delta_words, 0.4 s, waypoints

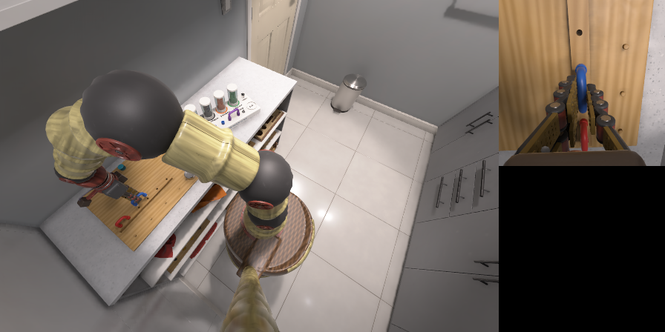R -468 703 208, 0 100 0, 83 0 -56, 10. Base. Camera 794, 0 89 45, 100 -1 0

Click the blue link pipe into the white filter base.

R right 82 up 24 away 112 cw 5 close 10
